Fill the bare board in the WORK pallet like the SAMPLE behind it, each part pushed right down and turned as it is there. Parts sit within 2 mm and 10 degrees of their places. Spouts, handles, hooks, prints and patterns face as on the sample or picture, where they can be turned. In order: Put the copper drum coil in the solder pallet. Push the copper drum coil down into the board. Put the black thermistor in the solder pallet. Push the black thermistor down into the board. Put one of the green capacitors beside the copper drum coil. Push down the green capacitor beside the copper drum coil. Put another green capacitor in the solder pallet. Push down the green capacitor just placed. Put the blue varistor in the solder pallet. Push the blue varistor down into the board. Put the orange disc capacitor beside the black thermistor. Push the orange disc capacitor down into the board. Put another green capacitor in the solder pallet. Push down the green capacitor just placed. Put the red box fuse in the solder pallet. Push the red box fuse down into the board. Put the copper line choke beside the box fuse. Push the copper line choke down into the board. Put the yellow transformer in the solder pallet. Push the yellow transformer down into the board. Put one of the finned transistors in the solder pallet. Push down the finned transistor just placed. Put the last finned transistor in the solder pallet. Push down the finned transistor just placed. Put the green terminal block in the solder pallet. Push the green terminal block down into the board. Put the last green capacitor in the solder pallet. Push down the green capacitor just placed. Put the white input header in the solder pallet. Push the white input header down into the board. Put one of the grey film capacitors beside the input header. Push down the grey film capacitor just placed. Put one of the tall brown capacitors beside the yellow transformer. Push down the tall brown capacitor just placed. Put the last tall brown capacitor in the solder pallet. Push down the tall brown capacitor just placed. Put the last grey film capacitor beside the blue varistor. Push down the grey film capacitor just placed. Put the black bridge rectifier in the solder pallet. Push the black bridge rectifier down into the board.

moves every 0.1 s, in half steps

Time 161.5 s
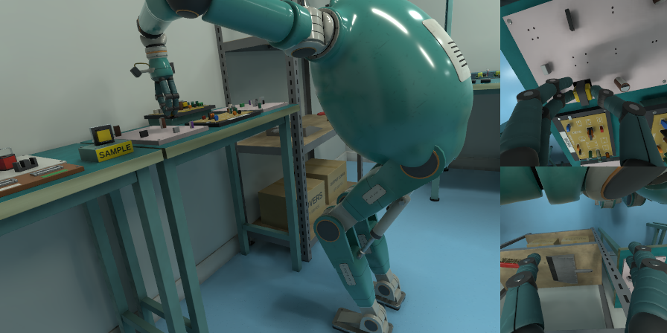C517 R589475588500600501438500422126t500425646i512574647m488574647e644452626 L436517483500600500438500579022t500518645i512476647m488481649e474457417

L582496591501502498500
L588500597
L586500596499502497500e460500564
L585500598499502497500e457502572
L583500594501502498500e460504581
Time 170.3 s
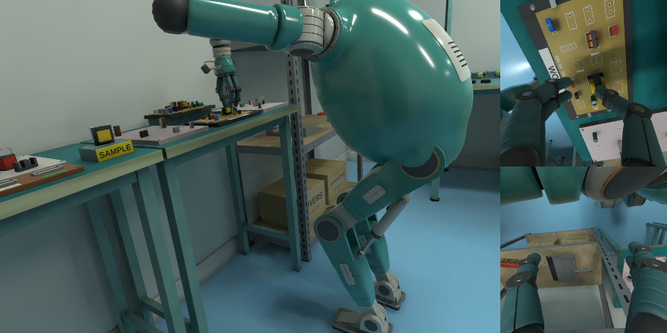C517 R589475588500600501438500422126t500425646i512574647m488574647e644452626 L476520518500600501440499580034t500526645i512475647m488475647e459460445

L500510500
L498510499
L498510499
Lt500502501
hold
Lt500503502
L500508500t500499502i500505500m500505500
L500500500t500495501m500506500
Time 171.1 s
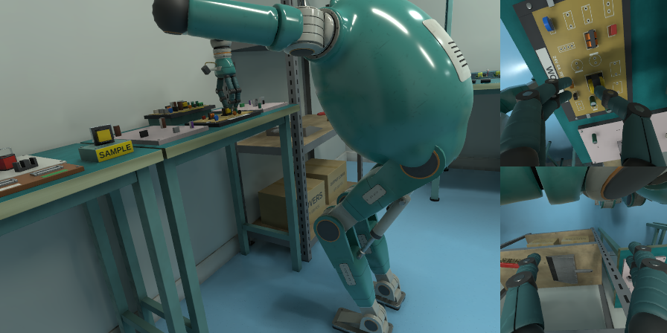C517 R589475588500600501438500422126t500425646i512574647m488574647e644452626 L476521519498600502440497580031t500524645i512476647m488475647e458460445

L503490504t500496501i500505500m500506500
L509484521499502497500t500494500i500505500m500506500
L520482543t500495500i500505500m500505500e491490552
L531490572500504500500t500496499i500503499m500503499
L540496598500506500500t500498500i500503500m500502500
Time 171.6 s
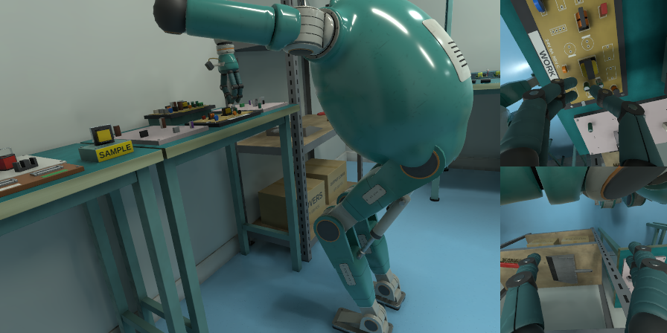C517 R589475588500600501438500422126t500425646i512574647m488574647e644451626 L479518525500600501441499581017t500517646i512483647m488483647e456459456

L545500608500508500500m500501500
L550498612500508500500
L550498615500506500500e520498632
L549500614500506500500e529500621
L549500614503508499500e537504614
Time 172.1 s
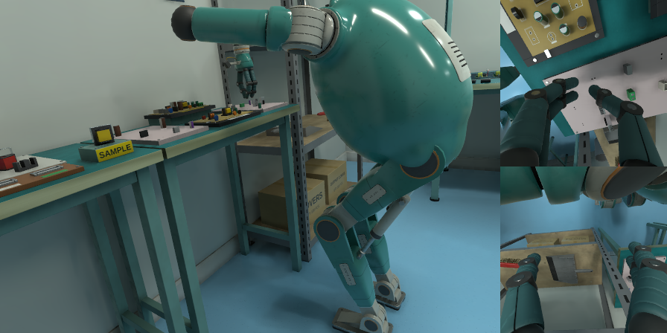C517 R589475588500600501438500422126t500425646i512574647m488574647e644451626 L493517558500600500447500585014t500516646i512485647m488485647e459460491

L548500611503508499500e545502608
L545500600502506501500
L538502583502504501500
L524504555502504501500
L510506528
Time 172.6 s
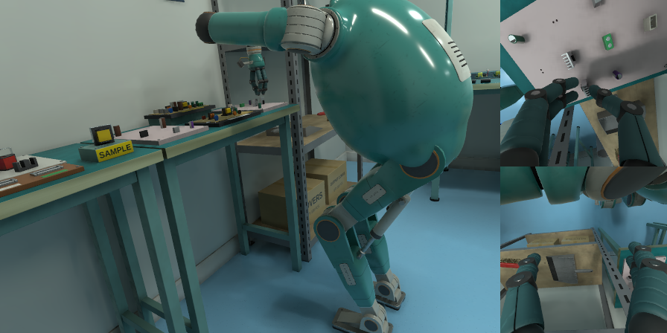C517 R589476588500600501438500422126t500425646i512574647m488574647e644451626 L504518582499600501452499588014t500516646i512485647m488485647e471461515

L503506511
L501506503
hold
hold
hold
hold
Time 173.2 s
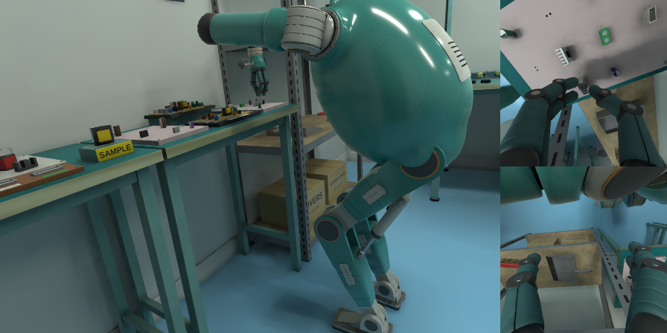C517 R589475588500600501438500422126t500425646i512574647m488574647e644452626 L504519584499600501452498588014t500516646i512485647m488485647e472462516

hold
L500506500
L500512500499500497500
L501516498
L500516500
L500514500
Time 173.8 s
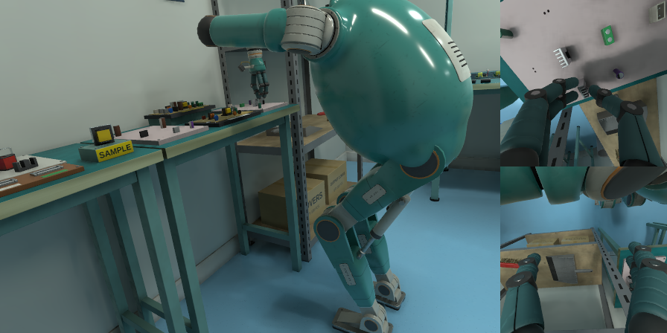C517 R589475588500600501438500422126t500425646i512574647m488574647e644452626 L504522584500600501452499588014t500516646i512485647m488485647e471463516

L502510501
L502506501
L500502500
hold
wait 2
Lt500493500m500508499
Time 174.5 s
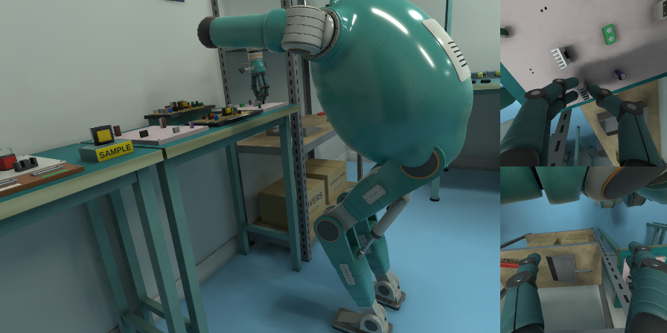C517 R589475588500600501438500422126t500425646i512574647m488574647e644452626 L504523584500600501452499588014t500516646i512485647m488485647e471464516

hold
Lm500508498
Lt500497499m500508497
Lt500495499m500510496
Lt500493498m500510496
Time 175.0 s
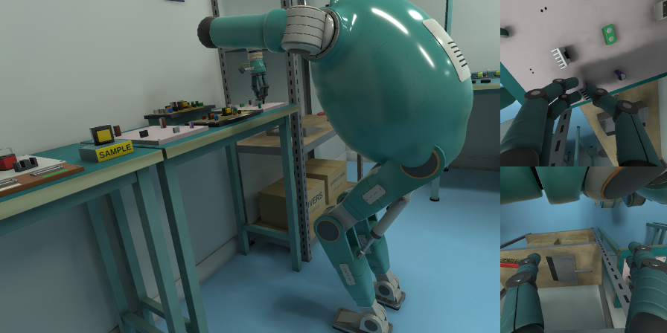C517 R589475588500600501438500422126t500425646i512574647m488574647e644452626 L504523584500600501452499588006t500511646i512485647m488491646e471464516

Lt500492497m500510495
Lt500490496
Lt500489495
Lt500489494
hold
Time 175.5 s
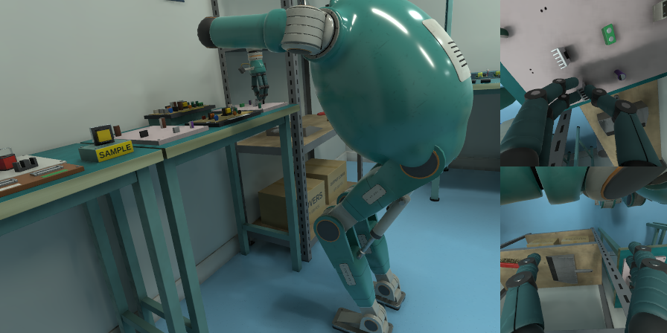C517 R589475588500600501438500422126t500425646i512574647m488574647e644452626 L504523584500600501452499588004t500509645i512485647m488490646e471464516

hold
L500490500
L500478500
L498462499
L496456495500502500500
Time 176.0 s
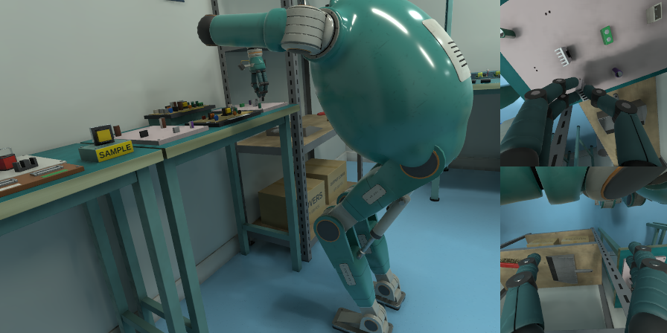C517 R589475588500600501438500422126t500425646i512574647m488574647e644452626 L504519584500600501452499588004t500508644i512485647m488489646e472462516

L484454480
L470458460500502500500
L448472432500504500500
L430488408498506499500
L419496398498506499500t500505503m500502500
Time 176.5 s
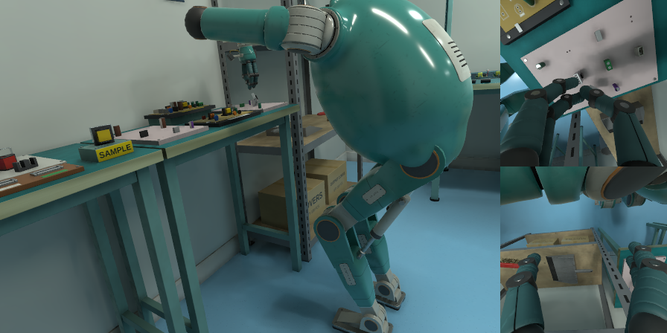C517 R589475588500600500438500422126t500425646i512574647m488574647e644452626 L493510570501600501455499589000t500503642i512485647m488495643e463458501

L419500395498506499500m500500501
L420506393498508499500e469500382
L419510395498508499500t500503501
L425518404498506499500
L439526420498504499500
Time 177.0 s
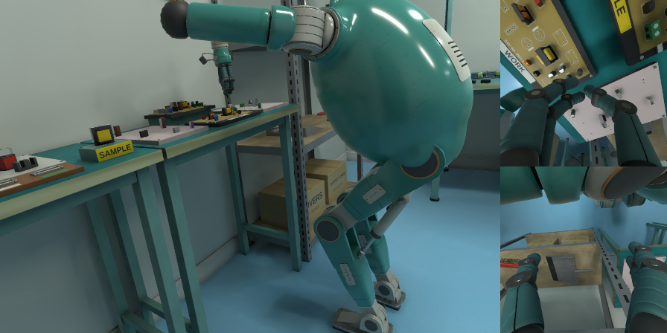C517 R589475588500600500438500422126t500425646i512574647m488574647e644452626 L472512542502600501461500592002t500509645i512485647m488495644e456460469

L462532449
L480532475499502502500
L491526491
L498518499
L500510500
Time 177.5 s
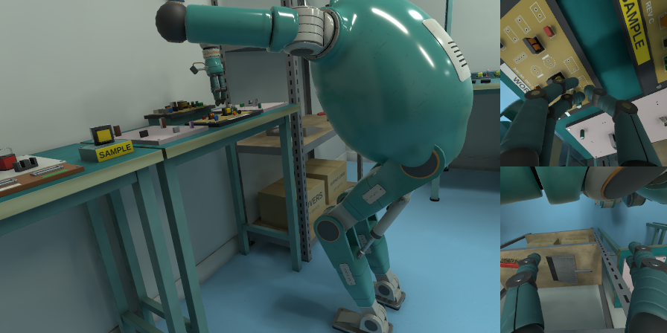C517 R589475588500600501438500422126t500425646i512574647m488574647e644452626 L466519534501600500463501593002t500509645i512485647m488495644e455463460

hold
hold
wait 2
L499496502t500507500m500489502
L501492503500504500500
L507488508500518500500
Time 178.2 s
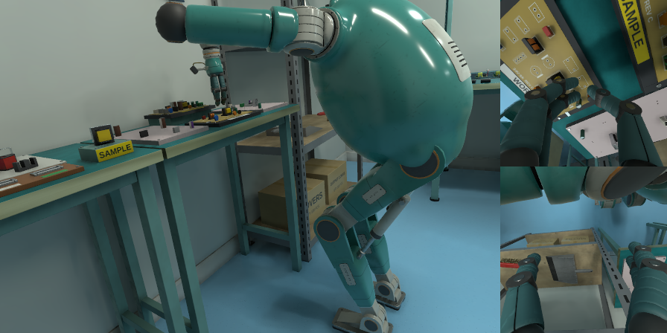C517 R589475588500600501438500422126t500425646i512574647m488574647e644452626 L466519535501600500465501594012t500515645i512485647m488487646e455463461

L514488517500536500500
L524494527500562500500e499498531
L531498535502582501500e499502543
L537500541503592499500e500504546
L538500542501596498500
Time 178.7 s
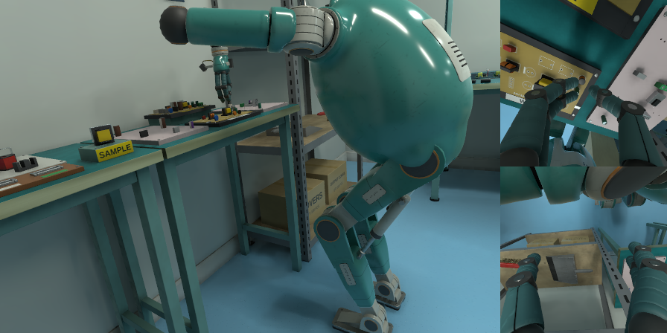C517 R589476588500600500438500422126t500425646i512574647m488574647e644451626 L474517543501600500531500595014t500516645i512485647m488484646e455463470

L538500542500598500500
L537498544502600501500
L536500543503598499500
L537500541503598499500e509508551
L538500542502600501500e512500552
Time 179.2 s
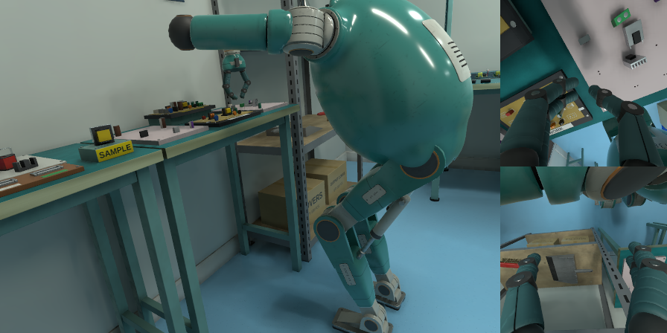C517 R589475588500600501438500422126t500425646i512574647m488574647e644452626 L484517555501600500595499532014t500516645i512485647m488484646e456466484

L538500542502598501500
L537500544500598500500
L536500543500598500500
L536498543503598499500
L537500541503598499500
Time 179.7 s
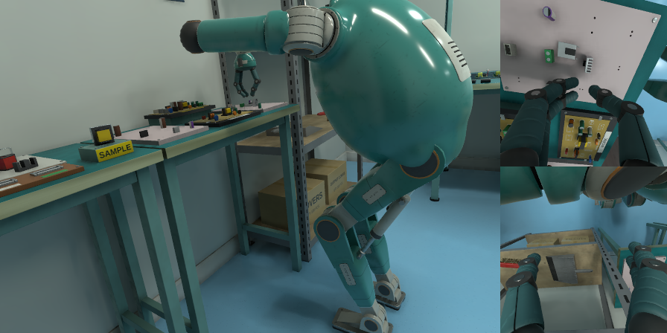C517 R589475588500600501438500422126t500425646i512574647m488574647e644451626 L494517567500600500583500445014t500516645i512485647m488484646e461468499

L534502537500588500500
L528502532500572500500
L518502521502548501500
L509506509502526501500
L503506504
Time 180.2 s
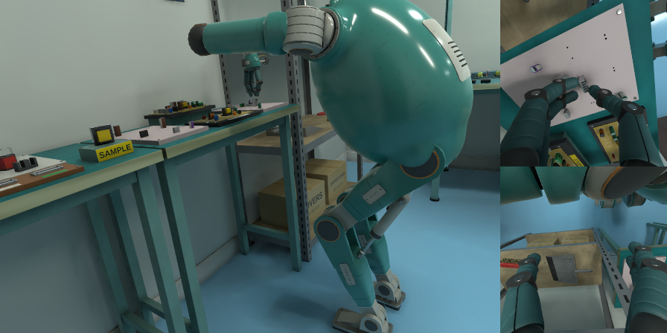C517 R589475588500600501438500422126t500425646i512574647m488574647e644451626 L500518572500600500548500412014t500516645i512485647m488484646e465469507

L502506501
L500504500500500500500
hold
hold
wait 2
L502506501498498499500
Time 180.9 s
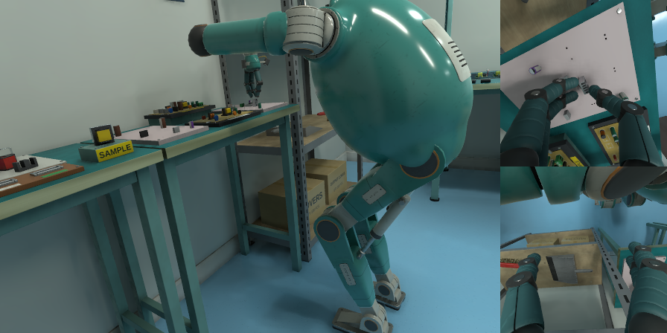C517 R589475588500600501438500422126t500425646i512574647m488574647e644452626 L500519573500600500548500412014t500516645i512485647m488484646e465470507

L503512499498496499500
L501516498500496500500
L501518498
L500516500500498500500
L500512500
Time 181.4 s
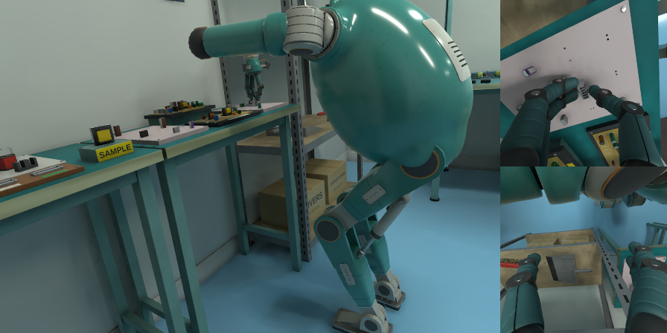C517 R589475588500600501438500422126t500425646i512574647m488574647e644452626 L500523572500600499550500413014t500516645i512485647m488484646e465472507

L500506500
hold
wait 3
Lt500493500m500507499
hold
Lm500507499
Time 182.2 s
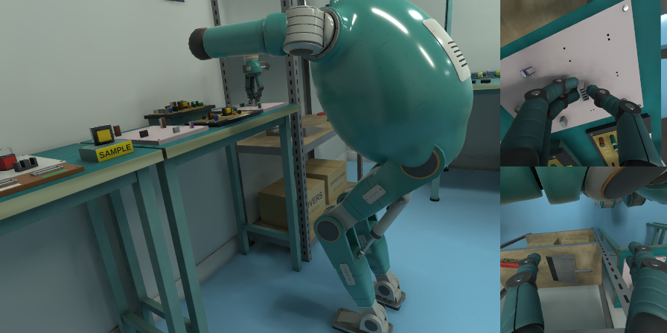C517 R589475588500600501438500422126t500425646i512574647m488574647e644452626 L500523572500600499550500414008t500512645i512485647m488489646e465473507

Lt500497500m500508498
Lt500496500m500508498
Lt500494499m500509497
Lt500493499m500510496
Lt500492497
